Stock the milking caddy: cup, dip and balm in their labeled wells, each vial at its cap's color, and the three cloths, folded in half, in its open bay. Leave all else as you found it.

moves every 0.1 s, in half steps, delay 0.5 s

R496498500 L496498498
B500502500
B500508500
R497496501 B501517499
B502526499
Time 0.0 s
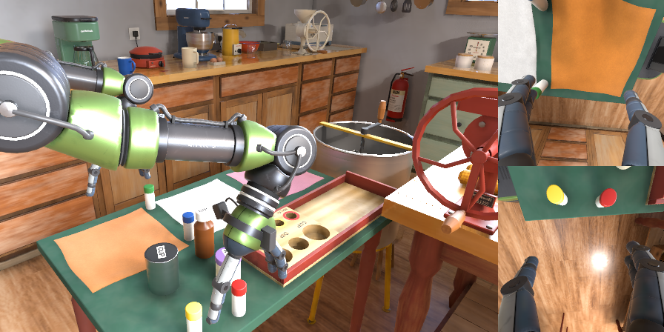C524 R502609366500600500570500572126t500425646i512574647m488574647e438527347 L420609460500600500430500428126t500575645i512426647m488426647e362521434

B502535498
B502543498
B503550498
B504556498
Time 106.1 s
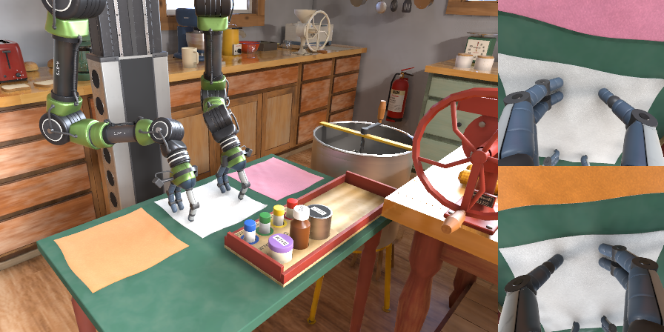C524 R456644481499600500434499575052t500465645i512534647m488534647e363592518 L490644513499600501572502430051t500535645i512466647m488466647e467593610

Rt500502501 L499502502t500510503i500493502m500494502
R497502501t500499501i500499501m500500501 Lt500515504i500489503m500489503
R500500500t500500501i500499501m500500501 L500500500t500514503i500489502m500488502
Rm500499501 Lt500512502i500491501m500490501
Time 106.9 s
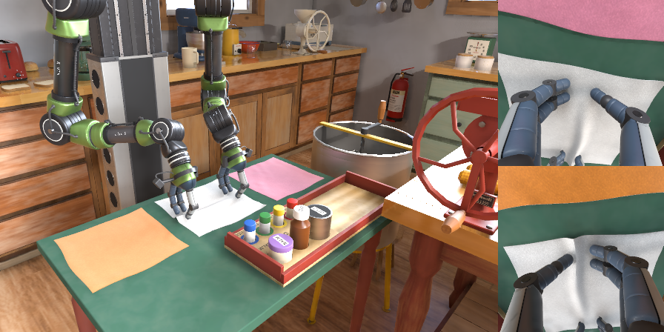C524 R456644481498600501434498575024t500480644i512521645m488520645e363592518 L490644513499600502572502430034t500525644i512473646m488474646e467593610

R500504500t500500501i500499500m500501500 Lm500499500
Rt500498501i500501500m500502500 Lt500510502i500499500m500501500
R500506500t500497501i500502500m500503501 L500504500m500503500
Rt500502501i500497500m500497501 Li500501500
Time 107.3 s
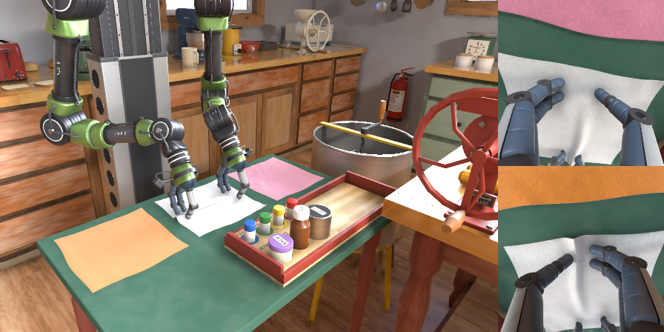C524 R456644481498600501434498575022t500480644i512520646m488519646e363592518 L490644513499600502572502430045t500530645i512468647m488467647e467593610

Li500503500
Rt500503501m500496500 L503504499
Rt500504500i500496500m500494499
R499506502t500499500i500496500
Rt500499500i500496500m500495500
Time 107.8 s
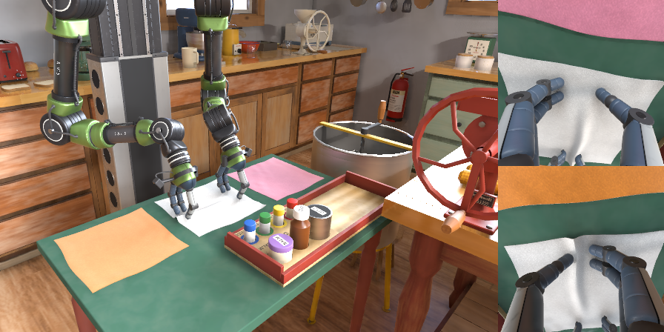C524 R456644481498600501434498575023t500480644i512520646m488520646e363592518 L490643513499600501572502430047t500531646i512467647m488468647e467593610

Ri500496500m500496500
Ri500496500m500496500
Ri500496500m500495500
R500504500t500499500i500496500m500495500 Lt500507500
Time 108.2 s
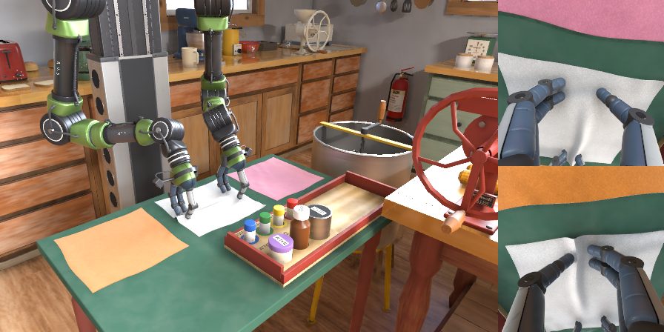C524 R457644481499600501434499575017t500482645i512516646m488516646e363592518 L490643513499600501572502430045t500532646i512470647m488469647e467593610

Ri500496500m500495500
R500506500i500495500m500494500 Lt500506500
Ri500495500m500499499
R501504498t500499500i500495500 Lt500504501
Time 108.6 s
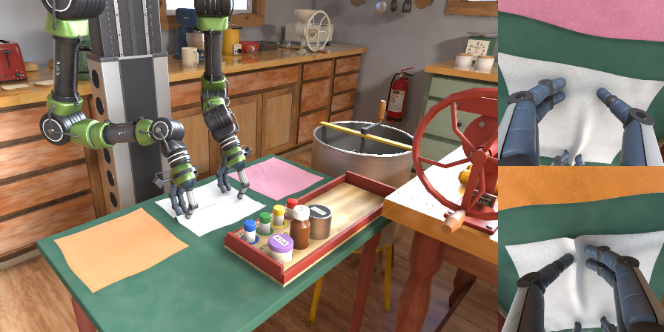C524 R456644481498600501434499575014t500481645i512512646m488512646e363592518 L490643513499600501572502430046t500532646i512470647m488469647e467593610

Ri500495500
Ri500499499m500499500 Lt500503501
Rt500510497i500492496m500493497
Rt500519492i500485492m500485494 Lt500503501
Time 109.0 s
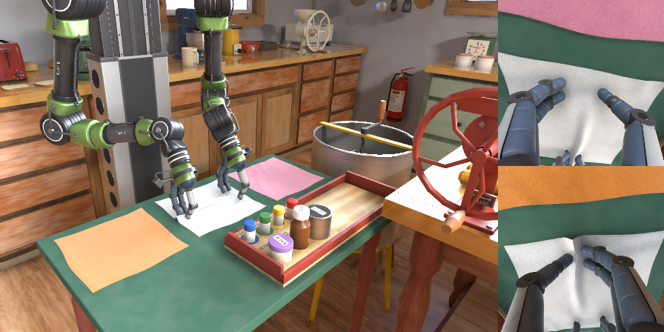C524 R456643481498600501434498575012t500480645i512506647m488509647e363592518 L490643513499600501572502430047t500534645i512470647m488469647e467593610

R500504500t500524489i500481490m500482491 L500506500t500502501
Rt500518491i500485492m500485493
R500502500m500488494 L499504502
R500504500
R500506500t500517492i500485492 Lt500502500
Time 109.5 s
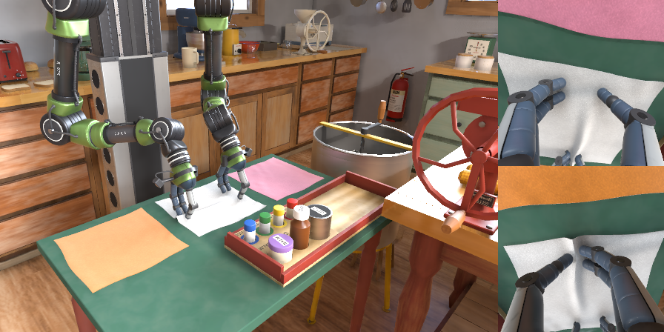C524 R456644481498600501434498575003t500484644i512502645m488505645e363592518 L490643513499600501572502430046t500533646i512470647m488469647e467593610

hold
Rm500488494
Lt500501500
L500506500
hold
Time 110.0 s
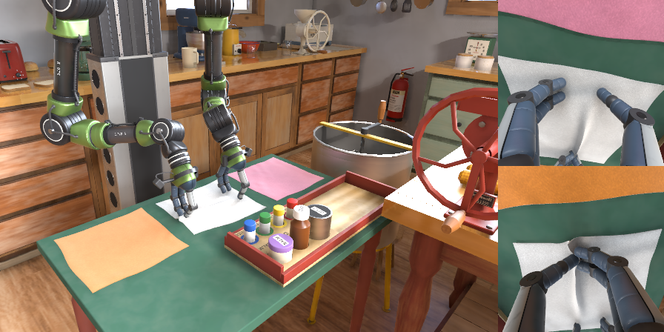C524 R456644481498600501434498575000t500489642i512499644m488500643e363592518 L490643513499600501572502430046t500533646i512470647m488469647e467593610

L500504500t500500501
hold
Lm500501499
R500502500
R500504500
hold
Lt500500499
hold
hold
Lt500499501
hold
L499504502
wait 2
R500502500
hold
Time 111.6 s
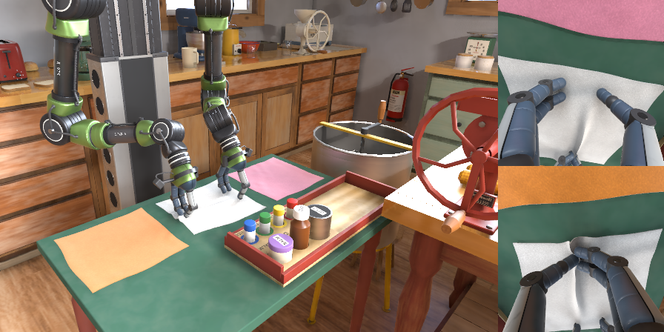C524 R456644481498600501434498575000t500489642i512499644m488500643e363592518 L490643513499600501572502430044t500531646i512470647m488470646e467593610

R500504500 L499504502t500499500
hold
hold
hold
hold
hold
hold
L499506502
hold
L499504502
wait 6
Lt500499499
L499506502
hold
L499504502
hold
hold
Lt500499501
hold
hold
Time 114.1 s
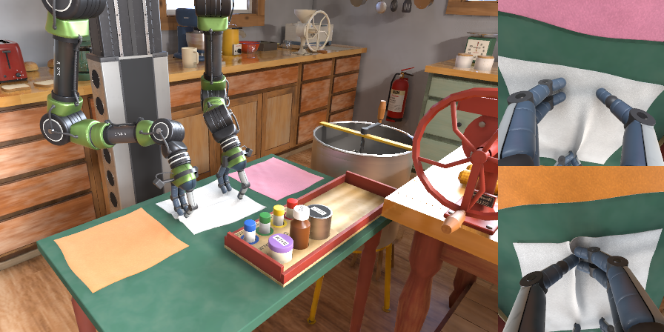C524 R456644481498600501434498575000t500489642i512499644m488500643e363592518 L491644513499600501572502430044t500531645i512470647m488470646e467593610

Lt500503500i500497499m500496500
Lt500504500
Lt500505500i500497500
L499504502
Lt500496501i500504501m500504501
Li500505500
Li500505500m500505500
Lt500495500i500505500m500505500
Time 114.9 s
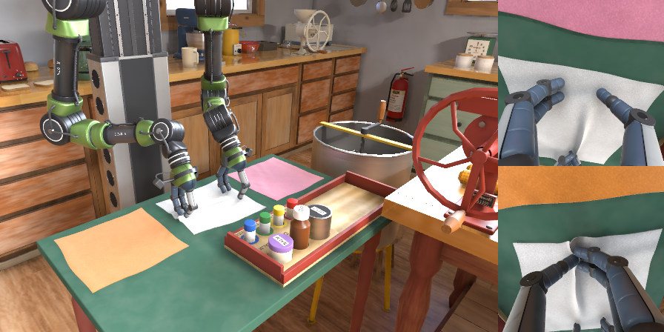C524 R456644481498600501434498575000t500489642i512499644m488500643e363592518 L490644513499600501572502430048t500532645i512467646m488467646e467593610

Lt500494500i500505500m500506500
Lt500499500i500505500m500505500
Li500505500m500505500
Li500505500m500505500
Li500505500m500505500
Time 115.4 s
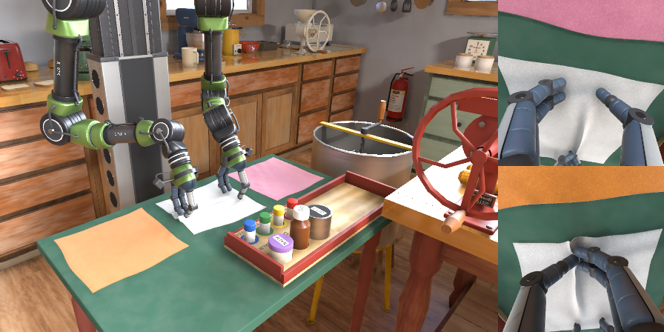C524 R456644481498600501434498575000t500489642i512499644m488500643e363592518 L491643513499600501572501430042t500531646i512471647m488471647e467593610

Li500505500m500505500
Li500505500m500505500
Li500505500m500505500
Li500505500m500505500
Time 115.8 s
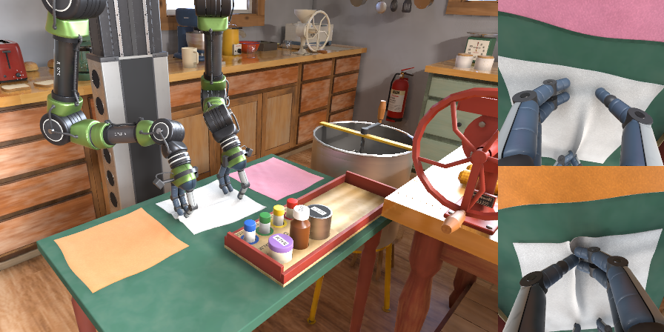C524 R456644481498600501434498575000t500489642i512499644m488500643e363592518 L491643513499600501572501430036t500531646i512477647m488477647e467593610

Li500505500m500505500
Li500506500m500505500
Li500506500m500506500
Li500506500m500506500
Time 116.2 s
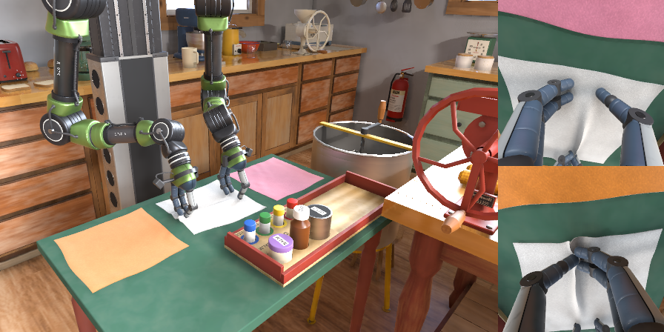C524 R456644481498600501434498575000t500489642i512499644m488500643e363592518 L491643513499600501572501430031t500531646i512483647m488483647e467593610

Li500506500m500506500
L499504502i500507499m500506499
Li500502499m500506500
Lt500494499i500506498m500503499
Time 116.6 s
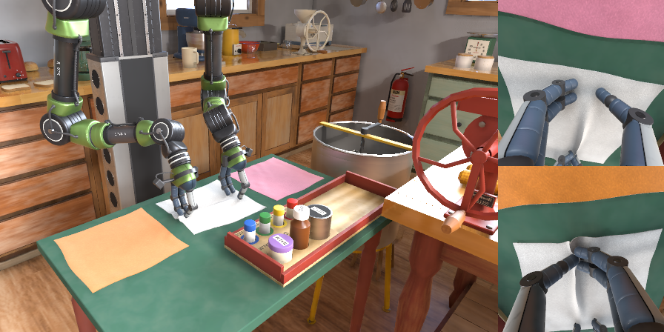C524 R456644481498600501434498575000t500489642i512499644m488500643e363592518 L491643513499600501572501430025t500531646i512488647m488489647e467593610

Lt500484495i500513494m500510495
Lt500475491i500519491m500516491
Lt500475490i500519490m500517490
Lt500484493i500513493m500513493
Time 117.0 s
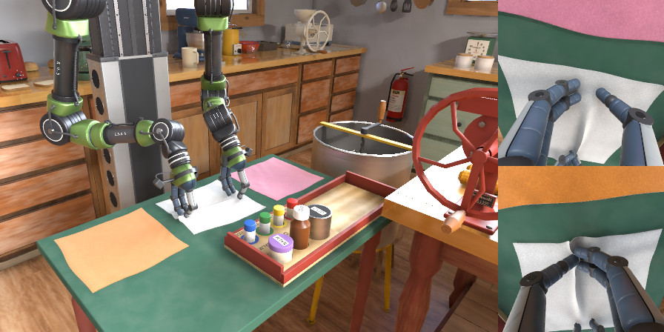C524 R456644481498600501434498575000t500489642i512499644m488500643e363592518 L490643513499600502572502431020t500531646i512491648m488496647e467593610

R500500500 Lt500507505i500493505m500493505
Lt500506505i500493506
Lt500504504
Lt500500502
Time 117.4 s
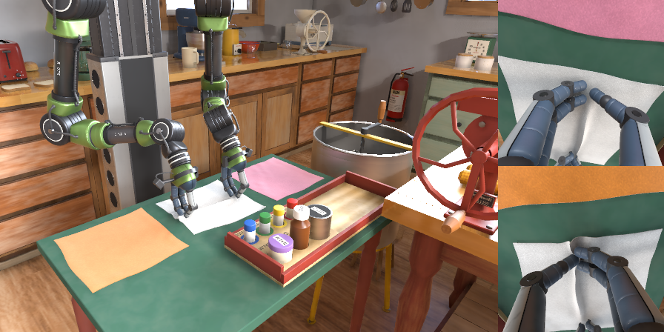C524 R456644481498600501434498575000t500489642i512499644m488500643e363592518 L490644513499600502572502430000t500514641i512505641m488507642e467593610

Lt500498501
Lt500495501i500496501m500496501
R500498500t500514493i500489494m500492495 L500500500t500503501i500478500m500482500
R500496500499500497500t500503499i500504500m500505500 L499496502498500499500t500511500i500473499m500477500
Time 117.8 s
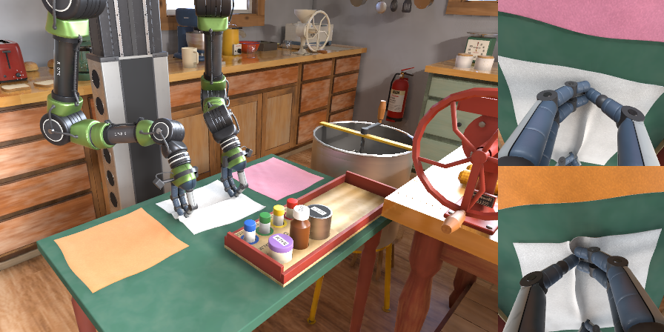C524 R456644481498600501434498575000t500489642i512499644m488500643e363592518 L490644513499600502572502430000t500516644i512502645m488502645e467593610

R499492502t500491503i500519503m500519503 L499494502t500513500i500480500
R499490502497500497500t500490504i500519503m500519504 L500490500496500498500t500509500i500494500m500493500
R496488505t500489503i500518502m500517503 L500490500t500504500i500497501m500494500
R489490510t500486501i500518500m500517501 L501494498t500509500i500490500m500488500
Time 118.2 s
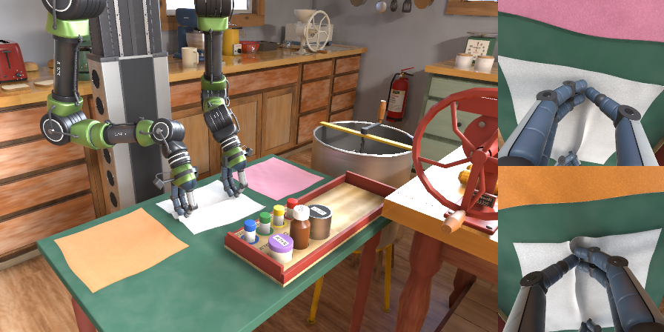C524 R456644481498600501434498575000t500489642i512499644m488500643e363592518 L491643513499600502572502430002t500514646i512496647m488496647e467593610

R486492511t500483500i500518500m500518500 Lt500516500i500481500m500480500
Rt500487500 Lt500516500i500482500m500482500
L500500500m500488500
hold
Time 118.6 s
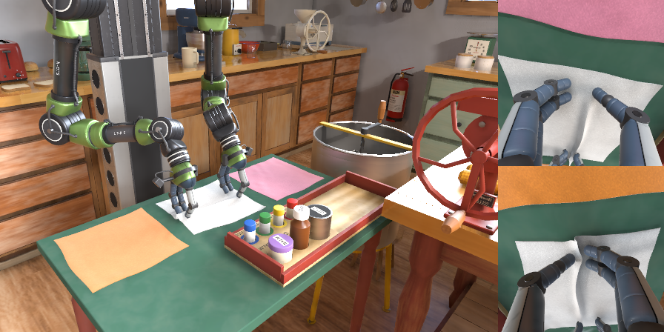C524 R456643481500600500434500575021t500480645i512517647m488518647e362592518 L491642513499600500572500430031t500526646i512478646m488479646e467593610

hold
hold
hold
hold
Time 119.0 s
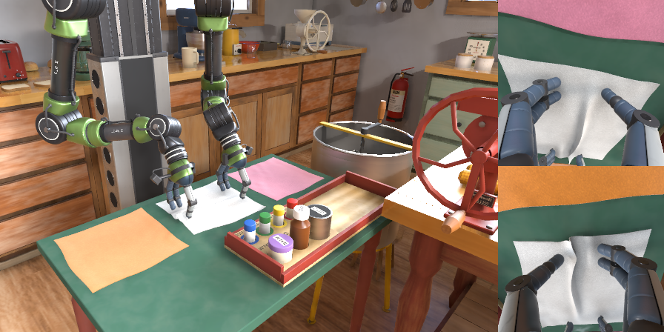C524 R455642483500600500434500575053t500464645i512534647m488535647e360591518 L491642513499600500572500430066t500542646i512459647m488459647e467593610

hold
R501500503
hold
hold
R500500500
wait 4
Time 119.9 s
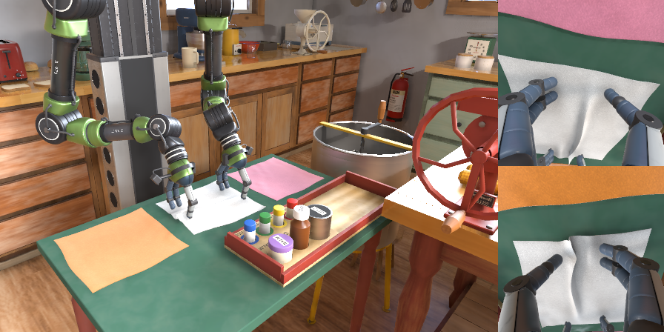C524 R455642483500600500434500575055t500464645i512535647m488536647e360591518 L491642513499600500572500430069t500544646i512457647m488457647e467593610

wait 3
Rt500504500i500496500m500496500
Rt500505500i500495500m500495500 L500504500
Rt500505500i500495500m500495500 L500508500
L500510500
R499502502t500510498i500492499m500492499 L499510502
R499504502t500503500i500497500m500497500 L499508502
R499506502t500499500i500501500m500500501 L499508502
R500508500m500502500 L500508500
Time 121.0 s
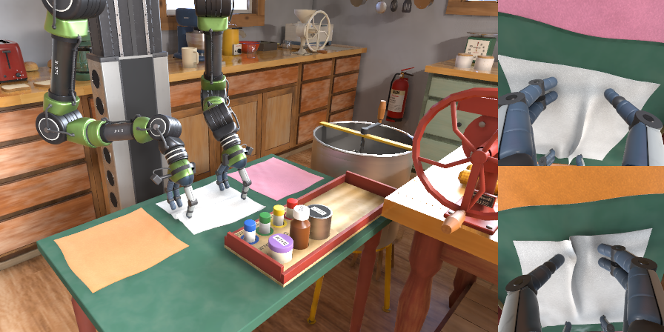C524 R455642483500600500434500575047t500468645i512531647m488532647e360591518 L491643513499600500572500430069t500544646i512457647m488457647e467593610

R500508500
R500508500
R500508500t500503500i500496500m500496500 L499506502t500496500i500504500m500504500
Rt500504500i500495500 L499504502t500495500i500505500m500505500
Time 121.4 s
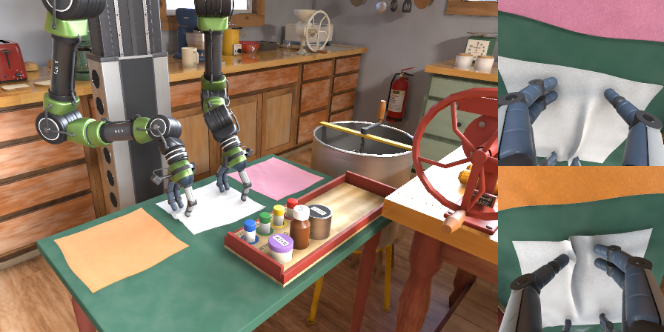C524 R455642483500600500434500575038t500472645i512527646m488528647e360591518 L491644513499600500572501430069t500544646i512458646m488457647e467593610

hold
Rt500504500m500495500 Lt500495500i500505500m500505500
Rt500504500i500495500m500495500 L500506500t500495500i500505500m500505500
Rt500504500m500495500 Lt500495500
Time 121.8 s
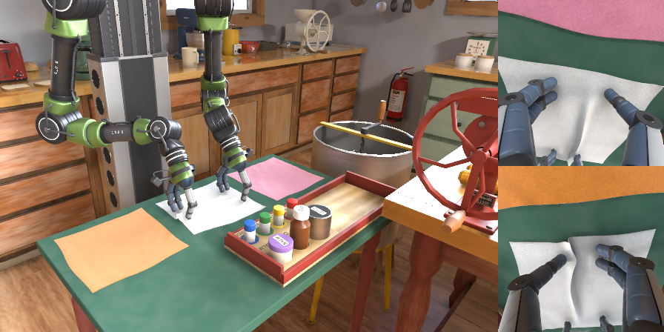C524 R455644483500600500434500575041t500471645i512529646m488529646e360591518 L491644512499600500572501430069t500544646i512457646m488457646e467593610

Rt500504500i500495500 Lt500495500i500500501
Rt500504501i500495500m500499500 Lt500495500m500505500
Rt500504501i500499500 Lt500495500
R501504498t500505500 Lt500495500m500499500
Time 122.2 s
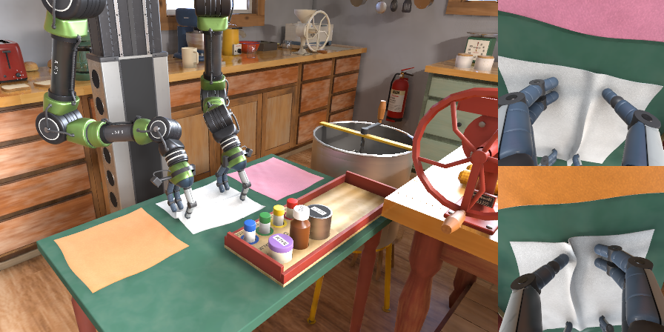C524 R455644483499600500434500575036t500475645i512528647m488527647e360591518 L491644513499600500572501430064t500540646i512459646m488459646e467593610

Rt500506500 L500504500t500495500m500499500
Rt500506500 Lt500495500
Rt500506498i500495499m500495499 L500506500t500494500
Rt500516493i500486496m500486496 Lt500494500i500501500
R497506503t500524488i500480494m500479494 L499506502t500494500i500501500
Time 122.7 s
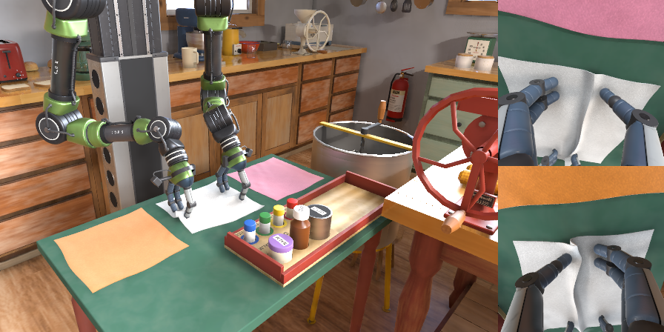C524 R455643483500600500434500575032t500479646i512528647m488527647e360591518 L491644513499600500572501430060t500537646i512458647m488461647e467593610

R500506500t500522488i500480493m500479493 Lt500494499i500501500
Rt500516492i500486496m500484495 L499504502t500494499
R500504500i500489497m500488496 Lt500494499
Rt500510496 L499504502t500495500
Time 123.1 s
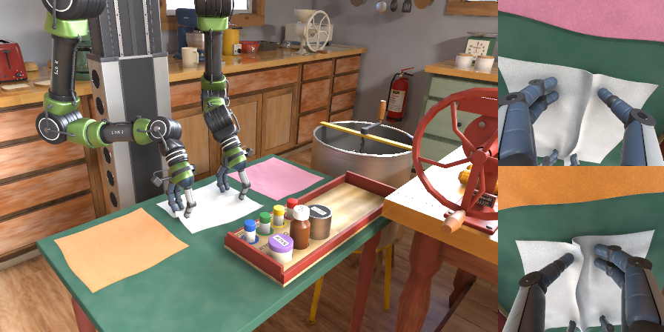C524 R455643483500600500434500575026t500483646i512526647m488525647e360591518 L491644512500600500572500430058t500533646i512457647m488459646e467593610

R500504500t500511495i500489496m500487496 L499506502t500496500
Lt500496500
R498506499t500512494i500488496m500486495 Lt500495500i500499500
hold
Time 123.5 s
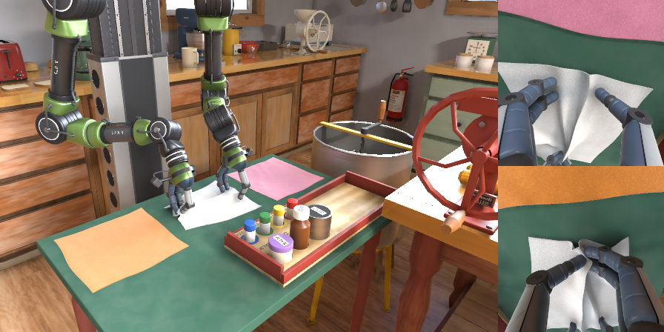C524 R455644483500600500434500575000t500499638i512512643m488512643e360591518 L491644512499600500572501430052t500527645i512457646m488460646e467593610

Ri500487495 Lt500495500
Rt500513494 Lt500495500
Rt500513493 Lt500494499
R499504497m500485494 Lt500494499
Lt500493499
Lt500495500
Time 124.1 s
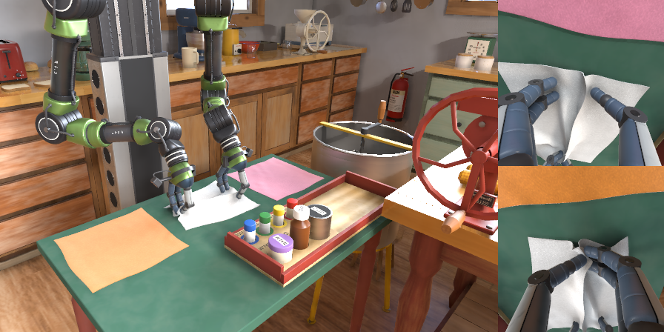C524 R455644483500600500434500575000t500500639i512512644m488512644e360591518 L491644512500600500572500430047t500522646i512457646m488459646e467593610

R500506500 Lt500495500
Lt500495500
Lt500494499
Lt500494499
Lt500494499
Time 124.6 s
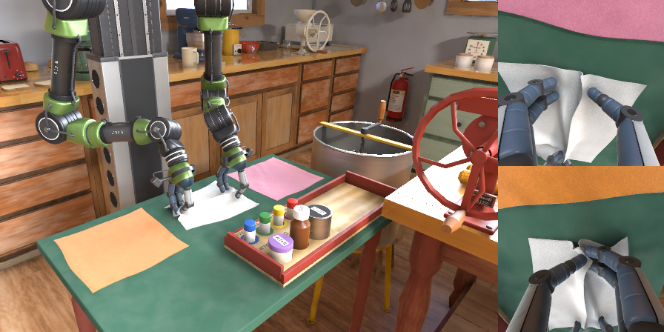C524 R455644483500600500434500575000t500500640i512512644m488512644e360591518 L491644512500600500572500430041t500517645i512457646m488460646e467593610

Lt500495500
Lt500495500
R498504499 Lt500495500
Lt500494499
Lt500494499
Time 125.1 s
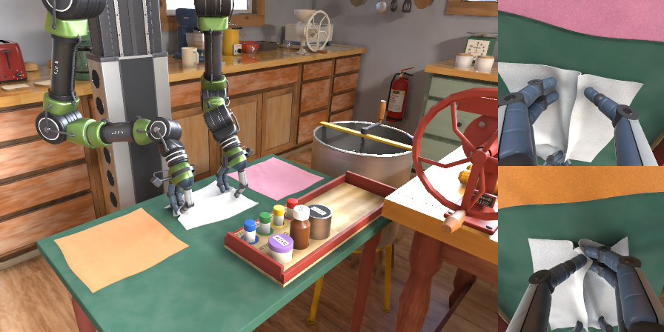C524 R455644483500600500434500575000t500500640i512512644m488512644e360591518 L491644512500600500572500430036t500512645i512457646m488460646e467593610

R500506500 Lt500493499
hold
Lt500495498i500504500m500504500
Lt500486492i500513499m500513499
L498506504t500478486i500521498m500521497
Lt500479486i500523497m500522496
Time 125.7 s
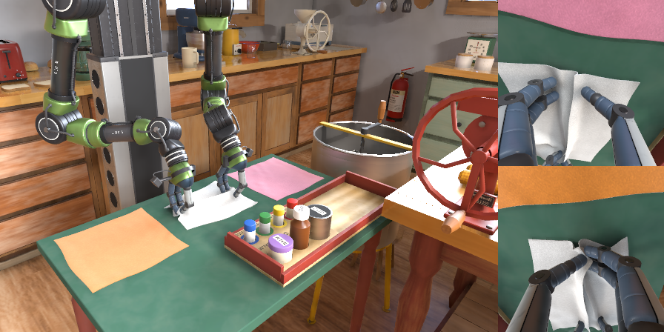C524 R455644483500600500434500575000t500500640i512512644m488512644e360591518 L491644512500600499572500430032t500507646i512457646m488459646e467593610

Ri500486494 Lt500486492i500519497m500518496
Lt500493498i500515497m500512497
L501506498t500495499i500513497m500513497
Li500514497m500514496
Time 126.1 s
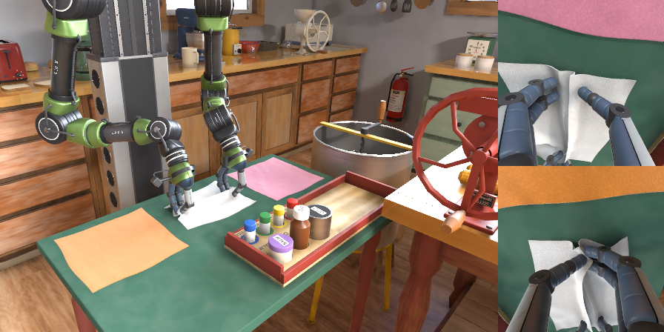C524 R455644483500600500434500575000t500500640i512512644m488512644e360591518 L491644513499600500572501431018t500497641i512461646m488463646e467593610

L500506500m500515496
Lt500496497i500515496
hold
hold
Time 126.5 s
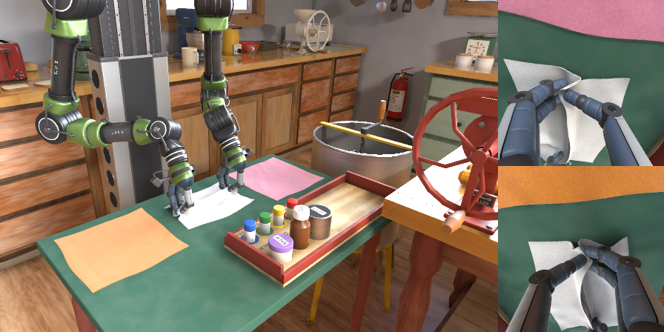C524 R455644483500600500434500575000t500500640i512512644m488512644e360591518 L491644513499600500572501431000t500484635i512473645m488475645e467593610

R499498497 L500498500
R499490497 L502490501
R501480498 L503480499t500495497
R500470500 L500470500m500515495
R500458500m500485494 L500460500
R501450498 L501452498
R504444495t500513492 L504444495
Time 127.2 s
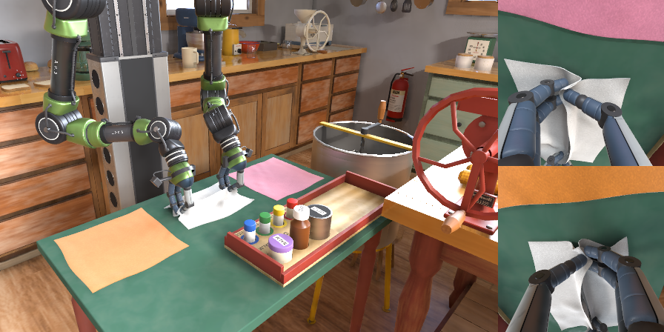C524 R455644483500600500434500575000t500500640i512512644m488512644e360591518 L491644513499600500572501431000t500485635i512474645m488476646e467593610

R508440493t500514492 L509438491
R512436488 L512434488
R516432485 L516432485
R518432484 L517434483
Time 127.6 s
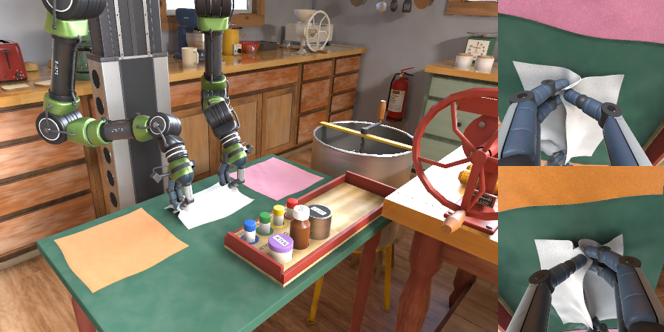C524 R455638483500600500434500575000t500500640i512512644m488512645e361592518 L491639512499600500572500430000t500485635i512475645m488476646e467593609

R519434482i500485494 L519434482
R520442481 L519442482
R520448481 L520448481
R517460483m500484493 L517460483
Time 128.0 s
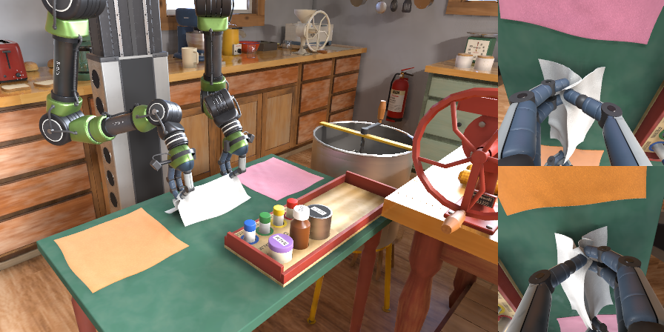C524 R456628481500600500434500575000t500500640i512512644m488512645e365593517 L493628511500600500572500431000t500485635i512475645m488476646e467594605

R513468486 L515468487
L508482493
R503490497 L503490497
hold
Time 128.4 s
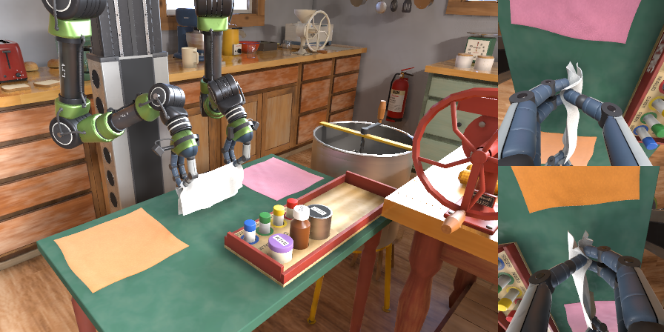C524 R460617478500600500434500575000t500500640i512512645m488511645e374595515 L496617508499600500572500430000t500485635i512475645m488476646e468595597

hold
hold
hold
hold
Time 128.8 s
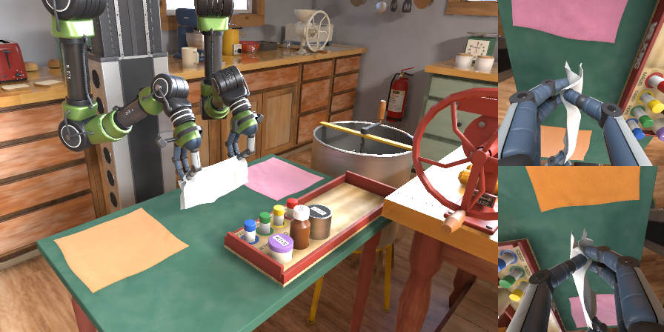C524 R462612475500600500434500575000t500500640i512512645m488511645e378596514 L498612505499600500572500430000t500485635i512475645m488476646e469596592

hold
hold
hold
hold
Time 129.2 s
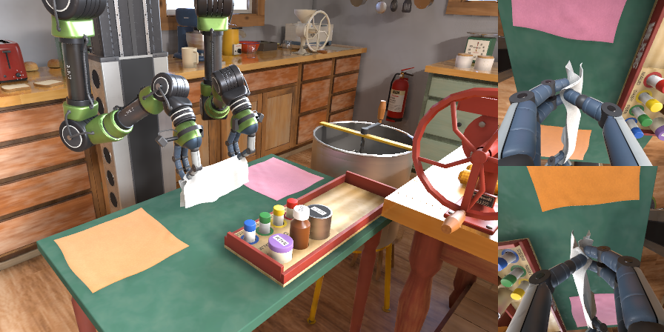C524 R462612475500600500434500575000t500500640i512512645m488511645e378596514 L498612505499600500572500430000t500485635i512475645m488476646e469596592

hold
hold
hold
hold
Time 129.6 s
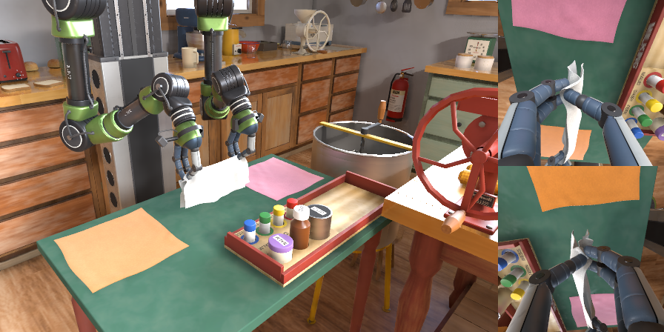C524 R462612475500600500434500575000t500500640i512512645m488511645e378596514 L498612505499600500572500430000t500485635i512475645m488476646e469596592

hold
hold
B499502500
B492509501
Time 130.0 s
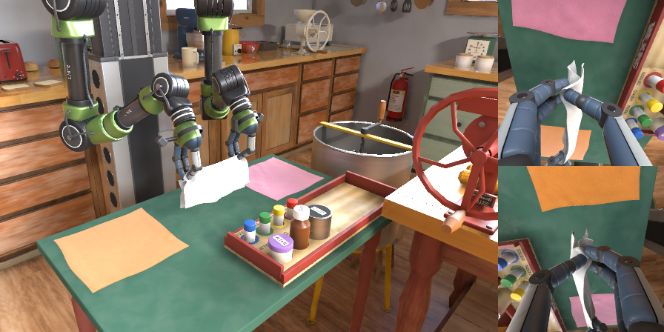C524 R462612475500600500434500575000t500500640i512512645m488511645e378596514 L498612505499600500572500430000t500485635i512475645m488476646e469596592

B481520502
B471531503
B465538504
B465538504
